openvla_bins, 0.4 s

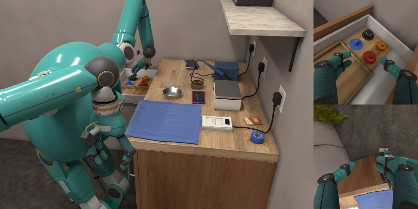R -112 142 666, 1 88 47, -90 -19 38, 50, tips 0 -34 145, 12 33 146, -12 33 146. L -104 -218 1705, -26 35 90, 83 -39 39, 67, tips 0 43 146, 12 -42 147, -12 -41 147. Base. Camera 757, -1 -88 -47

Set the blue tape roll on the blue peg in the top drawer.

128 128 128 128 128 128 102 128 128 128 128 128 128 128 128 128 167 139 63 132 126 124 137 128 128 128 128 128 128 128 128 128 128 128 128
